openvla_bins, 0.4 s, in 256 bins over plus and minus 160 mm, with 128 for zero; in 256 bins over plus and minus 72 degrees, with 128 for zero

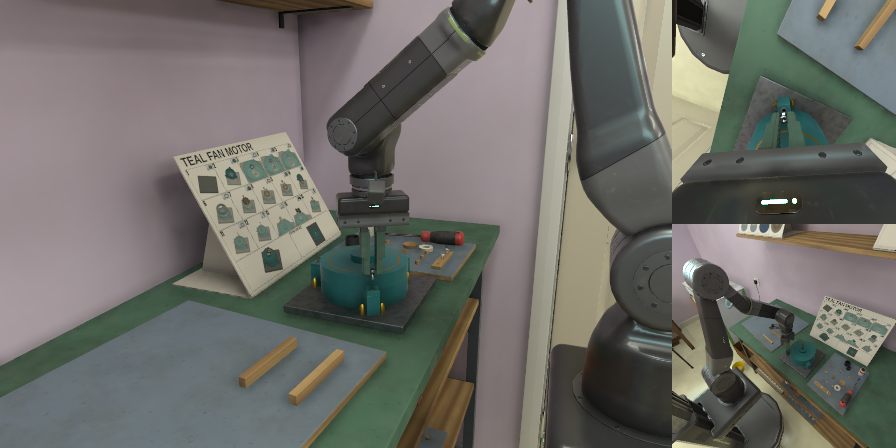R 59 69 835, 3 96 27, -100 5 -8, 10. Base. Camera 403, -3 -96 -28

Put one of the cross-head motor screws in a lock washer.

127 129 128 128 128 128 1 128 128 128
